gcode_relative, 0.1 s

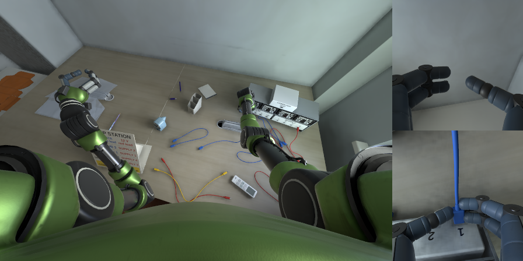R 699 -370 779, 27 -4 -96, 40 91 8, 8, tips 0 -13 128, 12 9 130, -12 14 131. L 543 433 1263, 99 -10 13, 9 99 11, 20, tips 0 19 129, 12 -18 130, -12 -18 131. Base. Head 0 62. Camera 99 0 1606, 47 0 -88, 0 -100 0

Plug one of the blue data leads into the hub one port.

T1 G91 G1 X0.0 Y0.0 Z0.0 A0.0 B0.0 C0.0 S12.8
T1 M100 (thumb) 0.0 -7.1 3.0
T1 M100 (index) 0.0 7.1 1.0
T1 M100 (middle) 0.0 6.1 1.0
